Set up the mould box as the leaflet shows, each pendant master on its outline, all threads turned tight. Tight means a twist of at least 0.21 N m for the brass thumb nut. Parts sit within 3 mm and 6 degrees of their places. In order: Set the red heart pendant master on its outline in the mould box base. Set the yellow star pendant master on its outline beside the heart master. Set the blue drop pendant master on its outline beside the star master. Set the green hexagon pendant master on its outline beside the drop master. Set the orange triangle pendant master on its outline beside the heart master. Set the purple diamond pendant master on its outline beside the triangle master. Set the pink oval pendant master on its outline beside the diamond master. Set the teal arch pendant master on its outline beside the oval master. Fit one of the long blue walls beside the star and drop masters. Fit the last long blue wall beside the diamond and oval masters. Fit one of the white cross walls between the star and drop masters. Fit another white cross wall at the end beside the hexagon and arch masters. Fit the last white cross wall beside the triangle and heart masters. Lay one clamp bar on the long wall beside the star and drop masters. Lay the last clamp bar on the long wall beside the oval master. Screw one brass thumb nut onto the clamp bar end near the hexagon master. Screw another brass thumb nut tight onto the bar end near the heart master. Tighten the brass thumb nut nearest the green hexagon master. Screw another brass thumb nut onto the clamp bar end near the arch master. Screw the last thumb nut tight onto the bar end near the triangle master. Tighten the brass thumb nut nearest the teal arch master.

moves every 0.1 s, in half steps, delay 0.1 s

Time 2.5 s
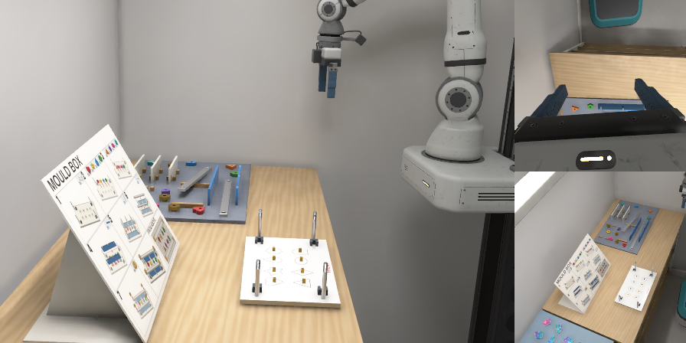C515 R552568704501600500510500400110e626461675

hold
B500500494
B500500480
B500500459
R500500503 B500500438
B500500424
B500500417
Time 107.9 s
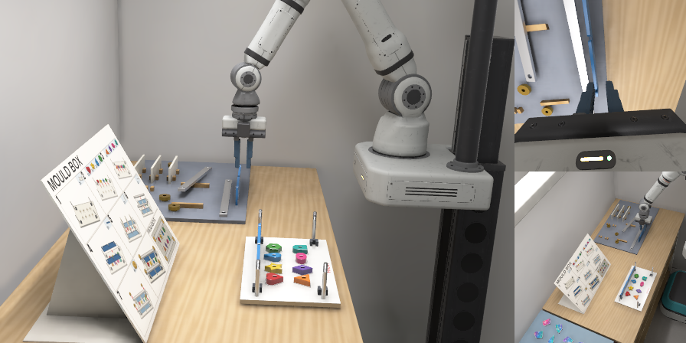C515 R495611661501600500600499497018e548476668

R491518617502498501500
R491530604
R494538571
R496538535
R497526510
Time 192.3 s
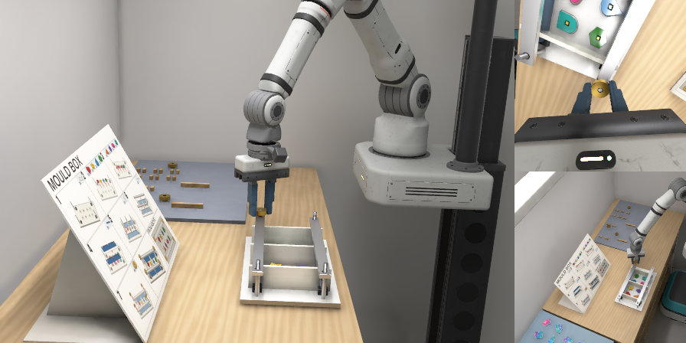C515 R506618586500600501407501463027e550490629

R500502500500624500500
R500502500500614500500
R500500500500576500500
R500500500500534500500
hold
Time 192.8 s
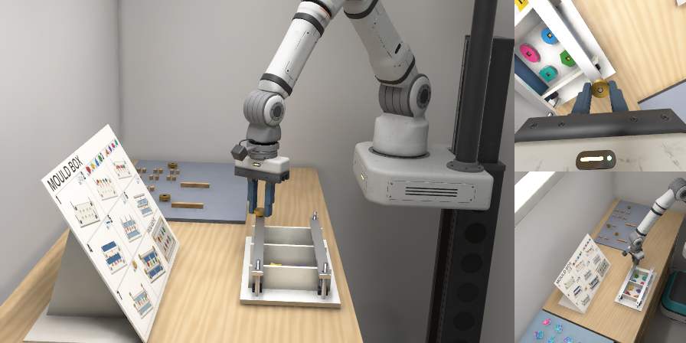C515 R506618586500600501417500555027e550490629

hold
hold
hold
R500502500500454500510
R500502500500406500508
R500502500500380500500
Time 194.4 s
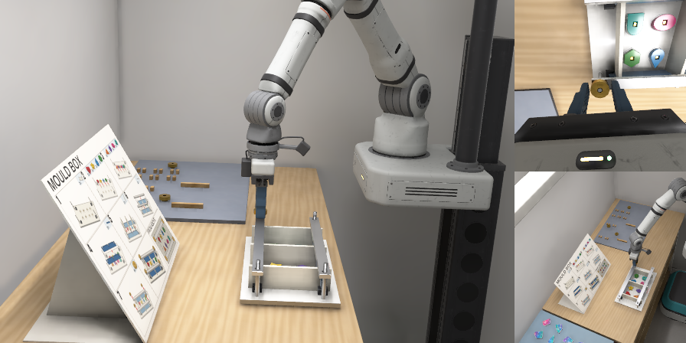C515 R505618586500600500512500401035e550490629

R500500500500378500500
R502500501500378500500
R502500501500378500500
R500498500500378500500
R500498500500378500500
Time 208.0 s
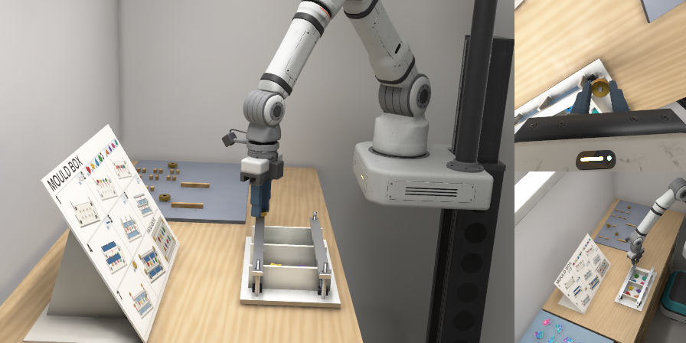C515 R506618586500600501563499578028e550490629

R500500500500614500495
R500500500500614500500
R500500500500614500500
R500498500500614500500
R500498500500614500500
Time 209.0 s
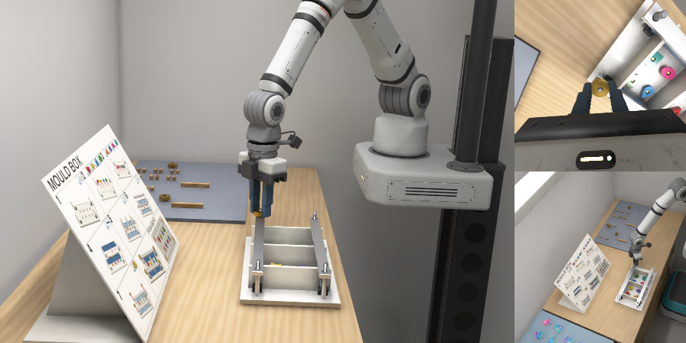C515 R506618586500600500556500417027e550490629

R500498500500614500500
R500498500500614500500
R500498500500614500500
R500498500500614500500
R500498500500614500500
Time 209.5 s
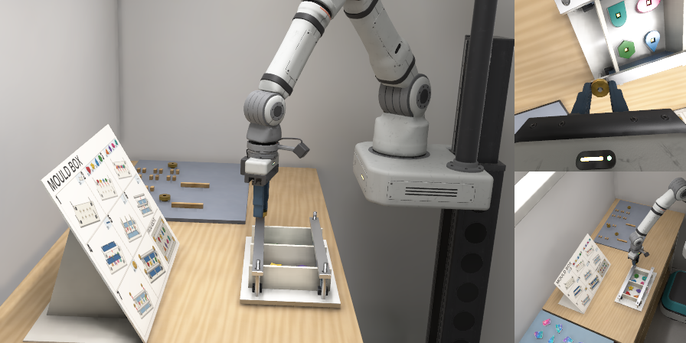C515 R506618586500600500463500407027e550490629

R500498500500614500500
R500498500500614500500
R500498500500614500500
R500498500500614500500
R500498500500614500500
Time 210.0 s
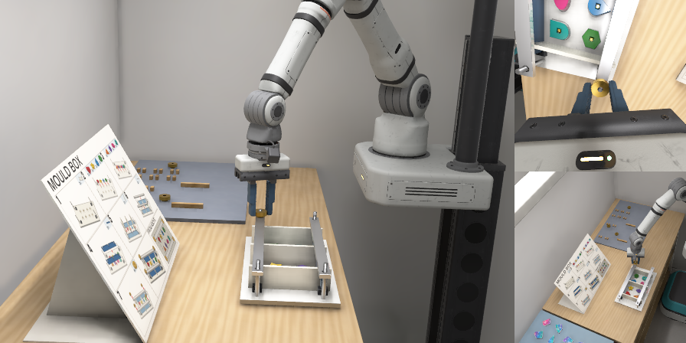C515 R506618586500600501402500479027e550490629

R500498500500616500500
R500498500500608500500
R500498500500570500500
R500498500500530500500
hold
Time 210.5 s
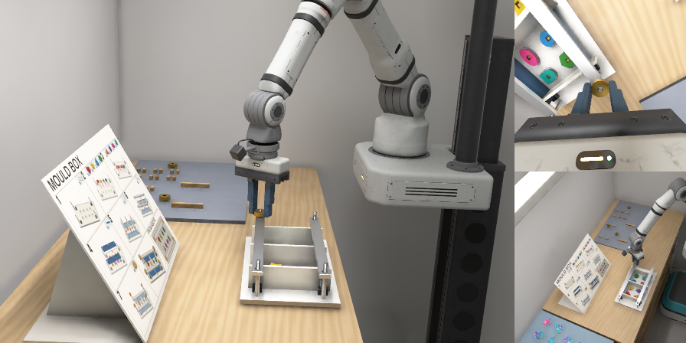C515 R506618586500600501417500555027e550490629

hold
hold
hold
hold
R500500500
hold
hold
R500500500500500500512
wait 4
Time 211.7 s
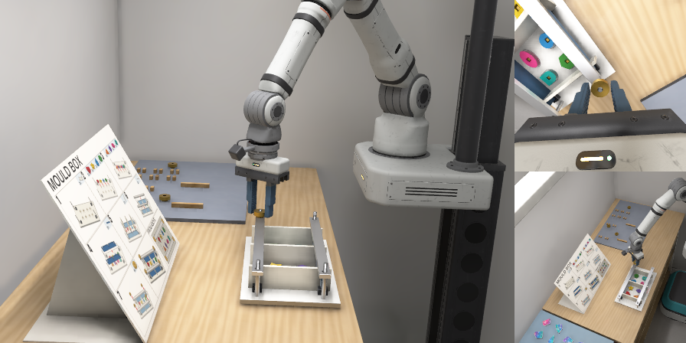C515 R506618586500600501417500556039e550490629

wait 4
R500484500
R498468503
R486452515500496500500
R473452532500488500503
R449464554500470500500
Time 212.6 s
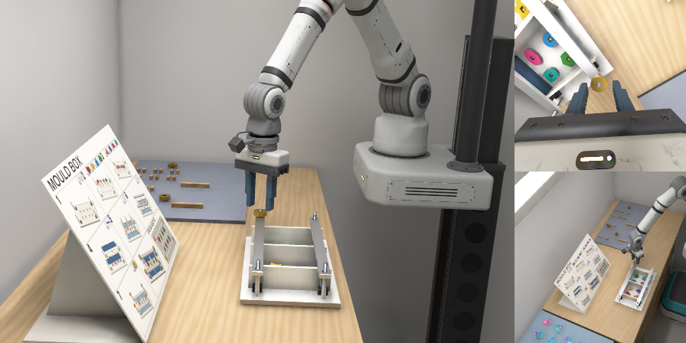C515 R504612588500600501416500555039e552486633

R434482573500452500500
R424494583500432500500
R424498583500416500500
R424500583500408500500
R424500583500406500500
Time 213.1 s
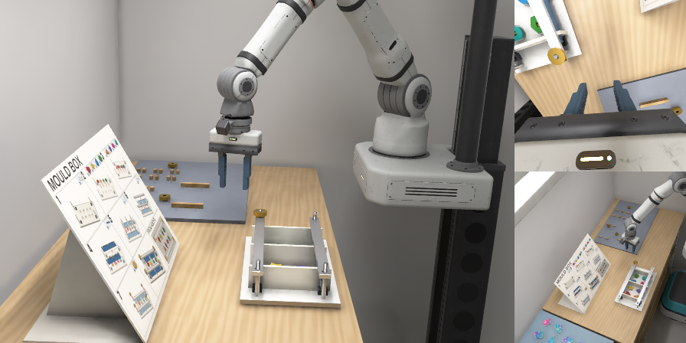C515 R487608606500600500400500505042e544486643

R423500584500406500500
R426500584502406501500
R424502583502408501500
R424502583502408501500
R424508583500406500500
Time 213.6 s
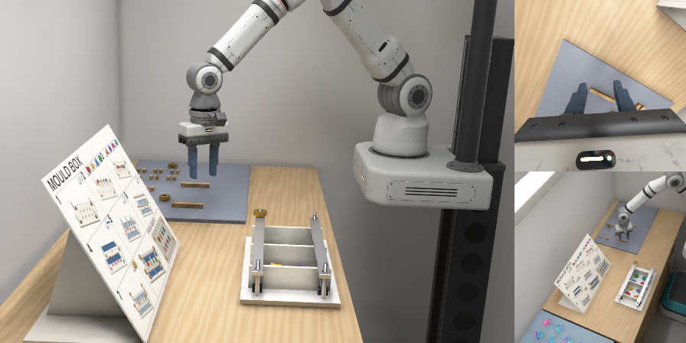C515 R469608624500600500421501438042e536490651

R425514581500406500500
R428528581500410500500
R432540576502416501500
R444560563502432501500
R458572546502452501500
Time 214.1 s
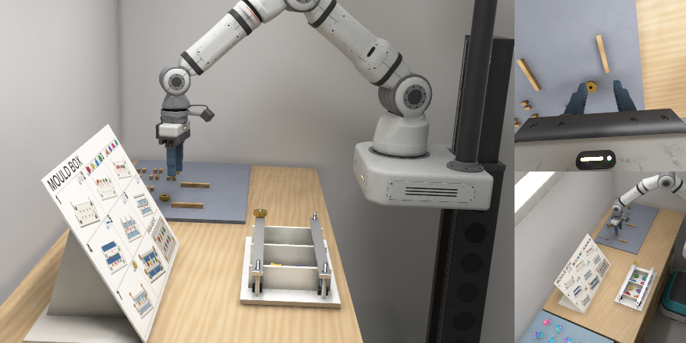C515 R451614644501600500487500401042e524499661

R476566525500474500500
R489546511
R498522503499498502500
hold
hold
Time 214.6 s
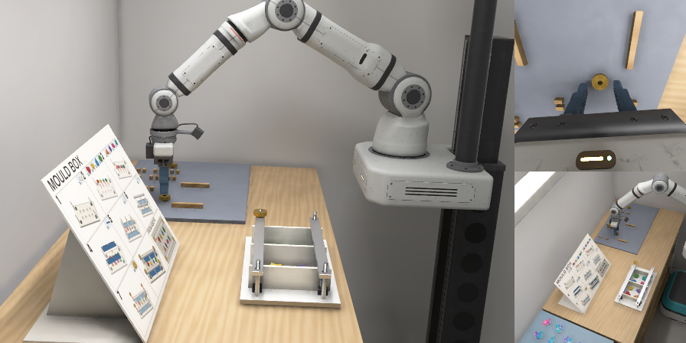C515 R445627651501600500510500400042e516510663

hold
R503512500
R503526500
R503532500
R500524500
R500512500
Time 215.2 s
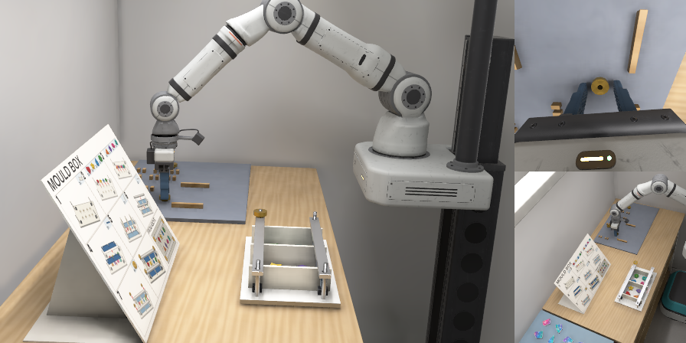C515 R445631651501600500510500400042e515512663

R500504500
hold
R500500500502498501460
R500498500502498501460
R501498498500500500460
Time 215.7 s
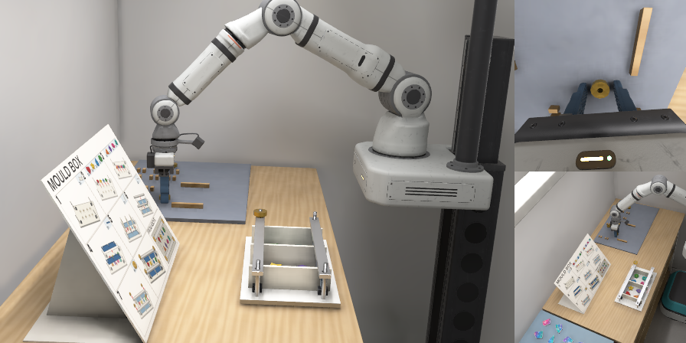C515 R445633651500600501510501401039e514513663

R500498500500500500461
R500500500500500500500
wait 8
R502502501
hold
hold
R500486500
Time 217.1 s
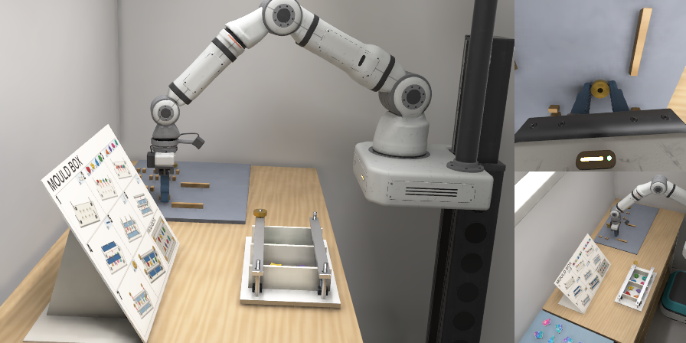C515 R445633651500600501510500401028e514513663

R502466497
R505434486500494500500
R513418473500484500500
R524416445500466500500
R535430421500450500500
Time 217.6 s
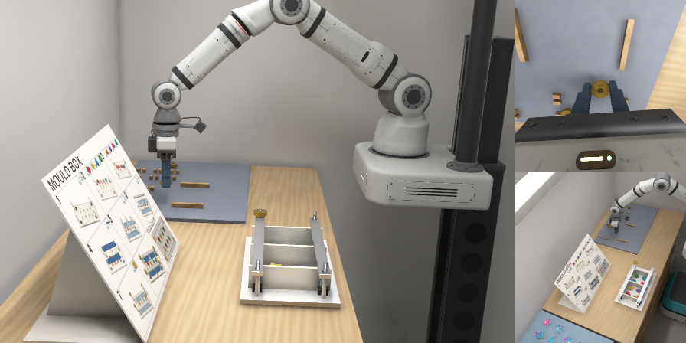C515 R447618645500600501521501402028e521503661

R541448400500428500500
R545466396500412500500
R546482391501402498500
R546492391500398497500
R546498391498396499500
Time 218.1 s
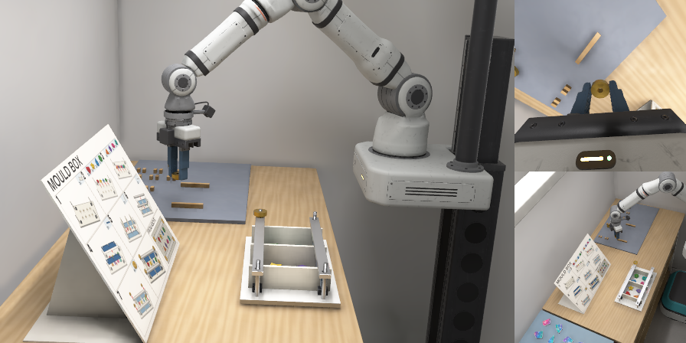C515 R458610620500600501582500442028e529498648

R547500392498396499500
R547498392500396500500
R546498391500396500500
R546500391500396500500
R546500391498396499500
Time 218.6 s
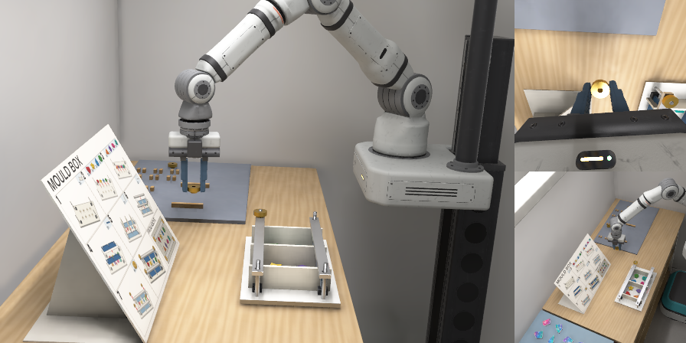C515 R469610596500600501598499520028e534498638

R546500391498396499500
R546498391497396500500
R546500391499396502500
R546498391500396500500
R546500391500396500500
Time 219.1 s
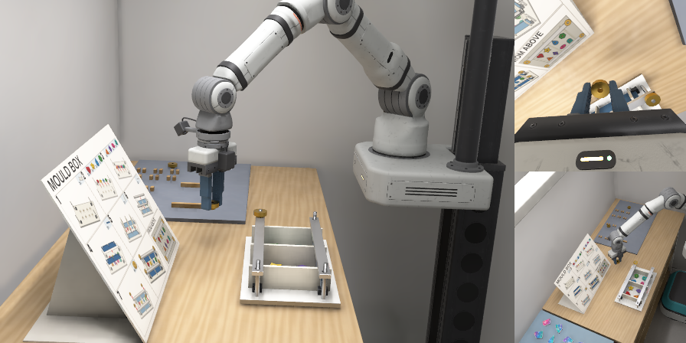C515 R482610566500600501538499593028e541505621

R546500391498396499500
R546500391498396499500
R547498390498398499500
R548500388500408500500
R548500388500422500500
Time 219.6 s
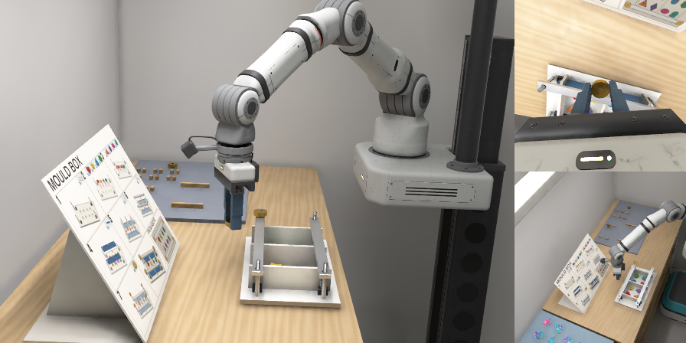C515 R492610541500600501460499592028e545514610

R546502391497440500500
R542506399497458500500
R532512426498478499500
R521518453500492500500
R507514480
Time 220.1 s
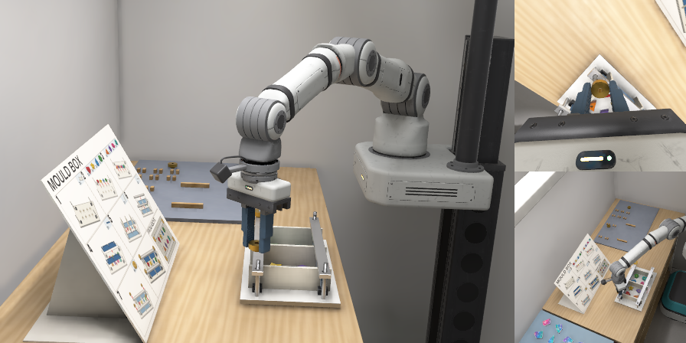C515 R503613517500600501427499569028e551536595

hold
hold
hold
hold
R500502500500498500500
R500506500
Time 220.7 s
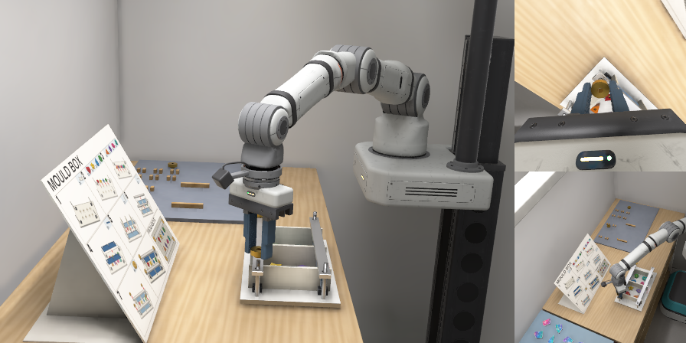C515 R503614517500600501427499569028e551537595

R500508500
R500508500
R500506500
R500506500
R500506500
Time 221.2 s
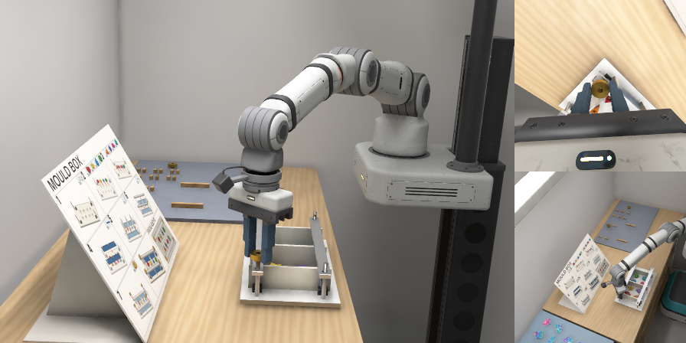C515 R503615517500600501427499568028e551538594

R500506500
hold
hold
hold
R500504500
R500508500
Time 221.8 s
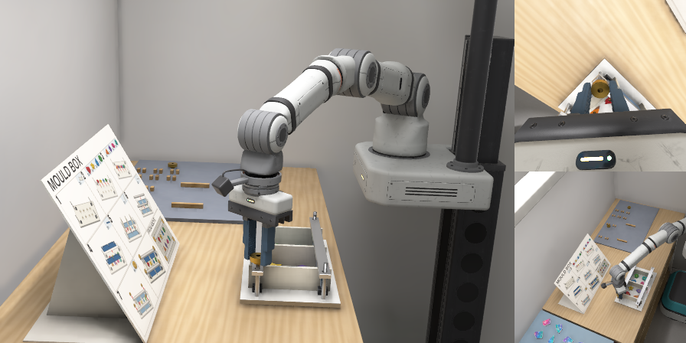C515 R503617516500600501427499568028e551539594

R500510500
R500508500
R502506501
R500504500500508500500
R500504500500546500500
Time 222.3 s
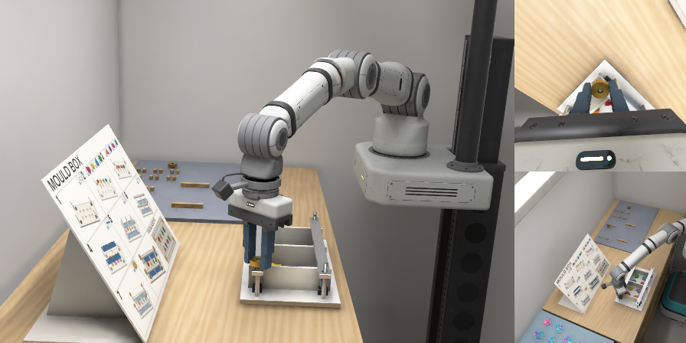C515 R503618516500600501427500568028e550540594

R500504500500590500500
R500504500500616500500
R501504498500622500500
R501504498500624500500
R501504498500624500500
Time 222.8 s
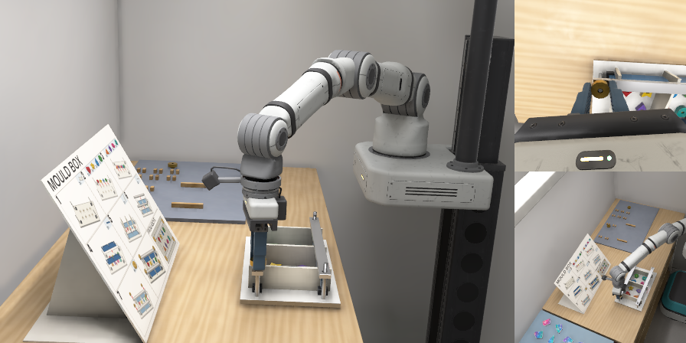C515 R503618517500600501499499600028e550540594

R501504498498624499500
R501504498498624499500
R501504498500624500500
R500504497500622500500
R500502497500622500500
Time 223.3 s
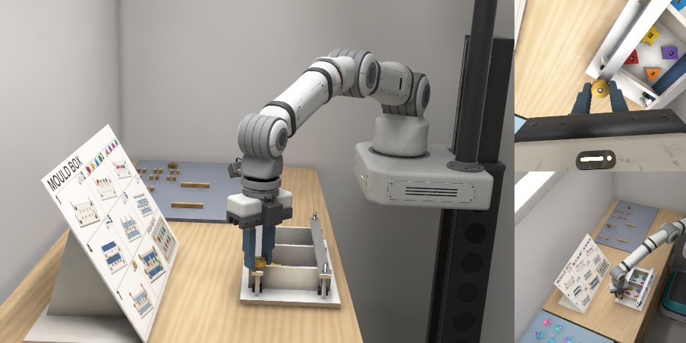C515 R503618517500600500586500550027e550539594

R500502497500624500500
R500502497500624500500
R500502497500624500500
R500502497500622500500
R500502497500622500500
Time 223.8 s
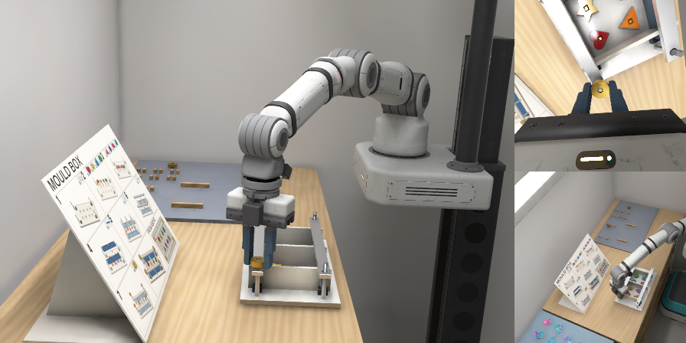C515 R504618517500600501587500450027e551539594

R498502499500622500500
R498502499500624500500
R498502499500624500500
R498502499500624500500
R498502499500624500500
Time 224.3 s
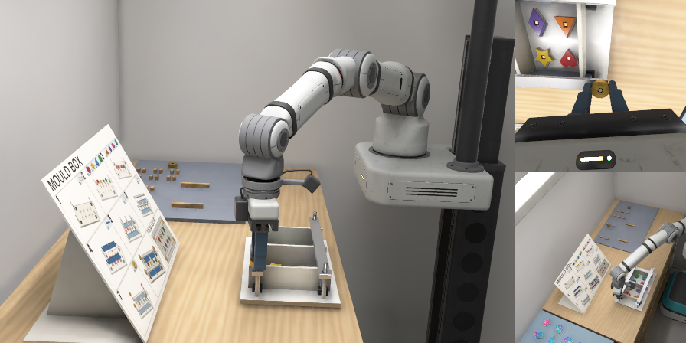C515 R504618517500600501501501400027e551539594

R498502499500622500500
R498502499500622500500
R498502499500624500500
R498502499500624500500
R498502499500624500505
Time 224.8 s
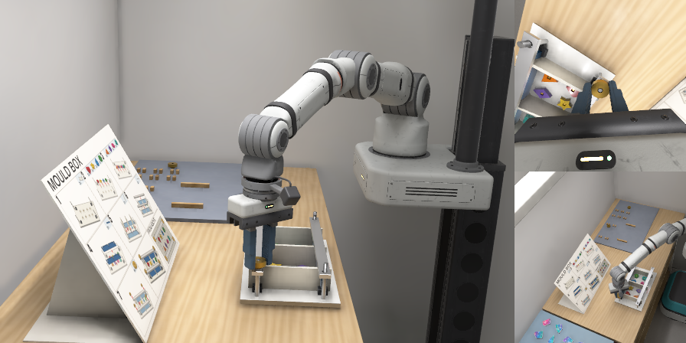C515 R504619517500600501414500450027e551540594

R498502499500622500500
R498502499500616500500
R500502500500576500500
R500502500500534500500
hold
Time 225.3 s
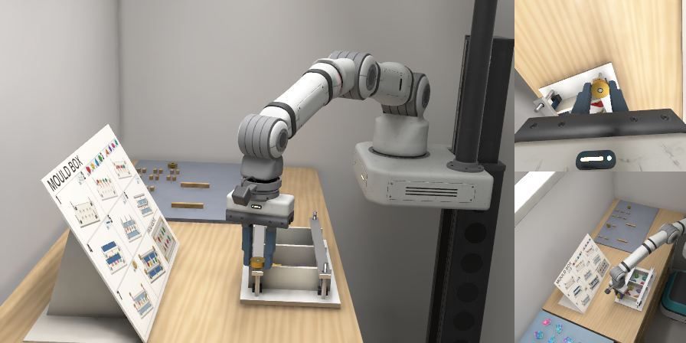C515 R503619517500600501405500532027e551540594

hold
hold
hold
R500502500500454500510
R500502500500406500508
R500502500500380500500
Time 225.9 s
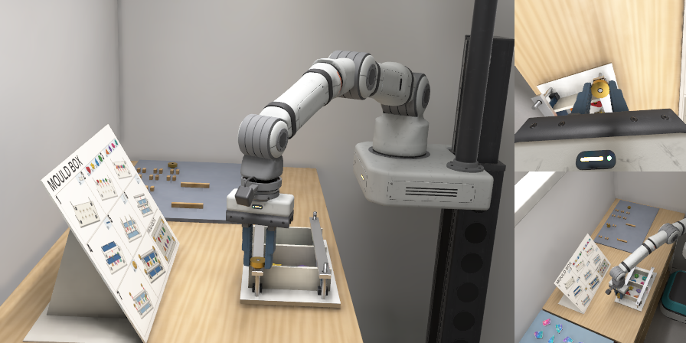C515 R503619517500600501400500505028e551540594

R500502500500378500500
R500500500500378500500
R500498500500378500500
R500498500500378500500
R500498500500378500500
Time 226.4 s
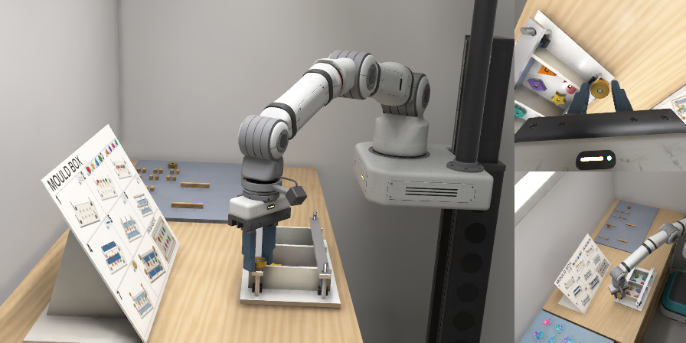C515 R503619517500600501446501416035e551540594

R500498500500378500500
R500500500500378500500
R500500500500378500500
R500500500500378500500
R500498500500378500500
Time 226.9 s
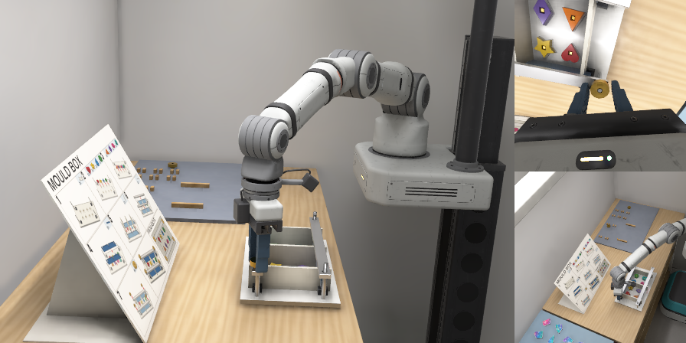C515 R503619517499600500536501407035e551540594

R500498500500378500500
R500498500500378500500
R500500500500378500500
R500500500500378500500
R500500500502378501500
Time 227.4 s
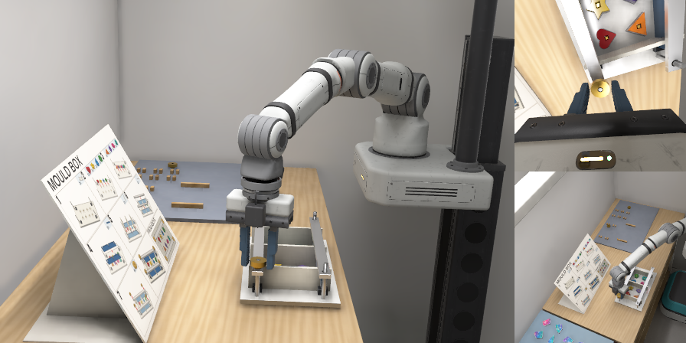C515 R503619516500600500599500485035e551540594

R500500500502378501500
R500500500500378500500
R500500500500378500500
R500500500500378500500
R502500501500378500500
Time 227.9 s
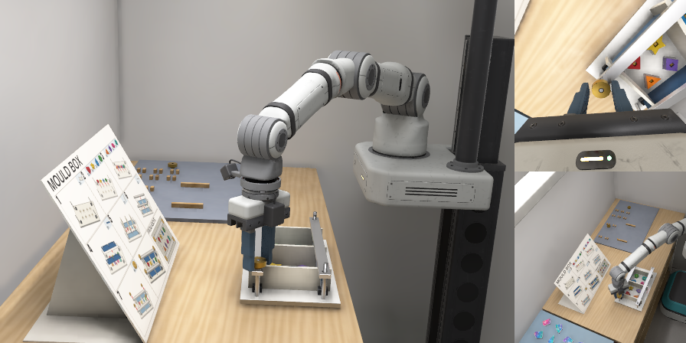C515 R503619516500600501562500578035e550540594

R502500501500394500489
R500500500500472500500
R500500500500558500500
R500500497500610500500
R500500497500622500500
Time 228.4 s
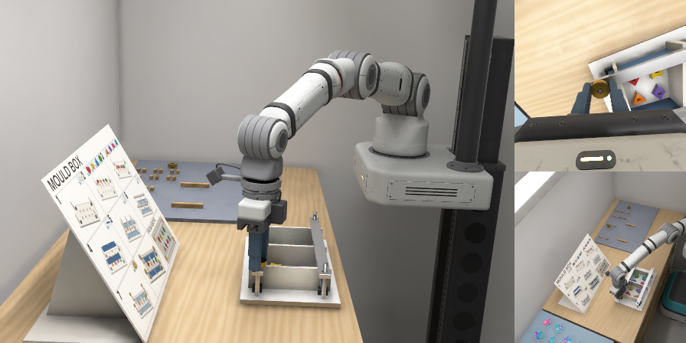C515 R503619517500600501540499592028e550540594

R500500497499624502494
R498500499499624502500
R498500499500624500500
R498500499500624500500
R498498499500624500500
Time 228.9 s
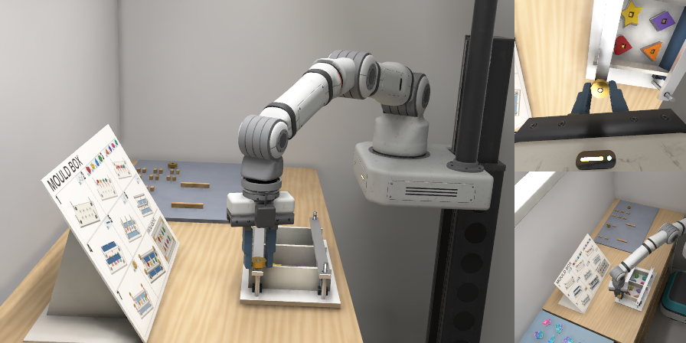C515 R503619517500600501599500511027e551540594

R498498499499624502500
R498498499499622502500
R500498500500622500500
R500498500500622500500
R500498500500622500500
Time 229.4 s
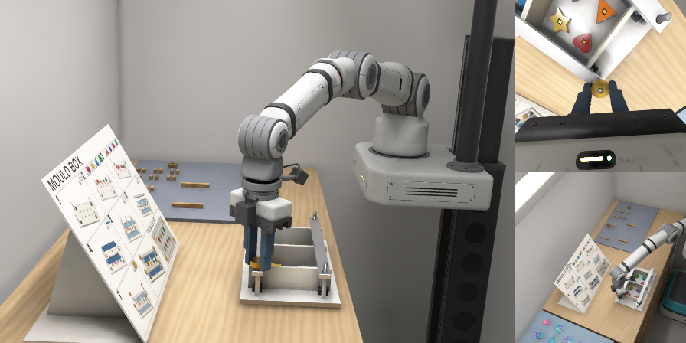C515 R503619517500600501559501419027e551540594

R500498500500622500500
R500498500500622500500
R500498500500622500500
R500498497500622500500
R500498497500622500500
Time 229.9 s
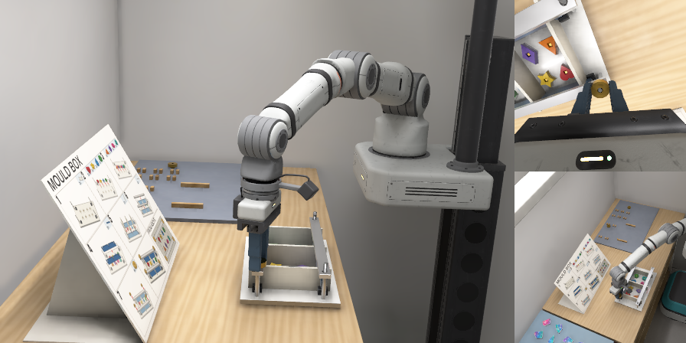C515 R503619517500600501460501409027e550540594

R500498497500622500500
R500498497499622502500
R500498497499622502500
R500498497500622500500
R500498497500616500500
